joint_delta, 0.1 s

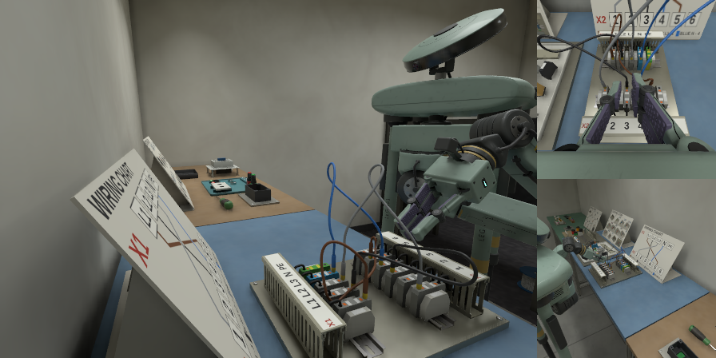R joints -94 73 47 138 86 81 -18, 613 114 135, 73 -29 -61, -37 -93 0, 16. Torso joints 555. Base. Camera 1086 265 307, -67 -72 -19, -73 68 -2

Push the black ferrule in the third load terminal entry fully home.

R503578434450403551491500
